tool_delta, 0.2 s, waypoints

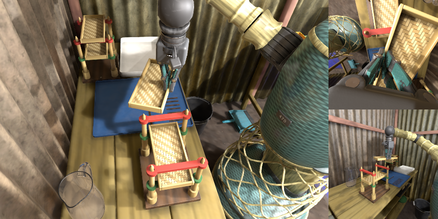R 34 463 535, 0 100 1, -97 0 22, 5. Camera 766, 3 74 67, 100 -4 0

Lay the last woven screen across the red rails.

R536477486500500482495
